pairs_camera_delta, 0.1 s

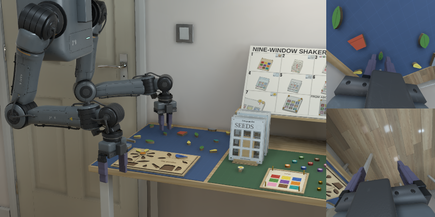R -168 222 1696, 1 96 26, -55 22 -81, 94. L 10 85 2297, 0 96 26, -90 12 -42, 27. Base. Camera 720, 0 -97 -26

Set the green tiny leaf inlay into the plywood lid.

R: position x=+0 y=+0 z=+0 | L: position x=+0 y=+8 z=+2
